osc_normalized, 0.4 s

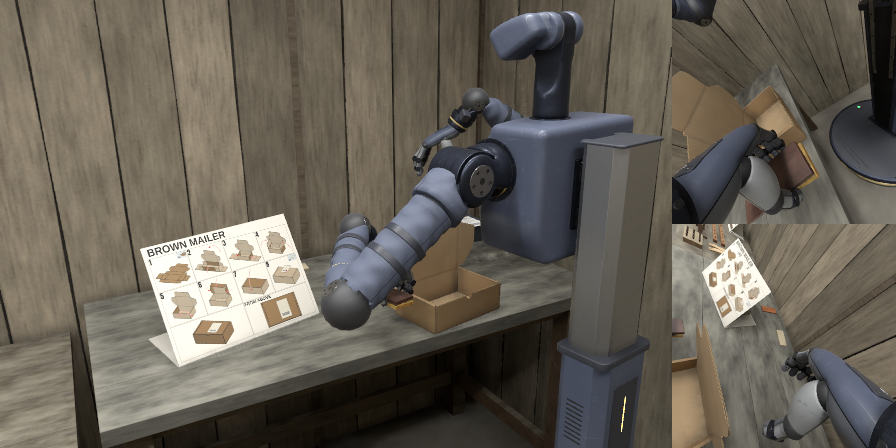R 500 -99 1163, 0 0 -100, 77 64 0, 76, tips 15 1 124, 21 92 126, 4 92 125, -13 93 122, -27 91 109. L 316 195 920, 0 0 -100, 2 100 0, 50, tips 16 -11 124, 21 -76 125, 4 -76 126, -12 -75 122, -27 -82 109. Base. Camera -720 1013 1522, 81 -51 -30, -54 -84 -4

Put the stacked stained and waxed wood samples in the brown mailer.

[0.000, 0.000, 0.000, 0.000, 0.000, 0.000, -0.58, 0.000, 0.000, 0.000, 0.000, 0.000, 0.000, 0.000, 0.000, 0.000, 0.000, 0.000, 0.000, 0.000, 0.000, 0.000, -0.005, -0.572, -0.006, -0.002, 0.001, 0.039, 0.27, 0.000, 0.000, 0.000, 0.000, 0.000, 0.000, 0.000, 0.000, 0.000, 0.000, 0.000, 0.000, 0.000, 0.000, 0.000, 0.000, 0.000, 0.000]
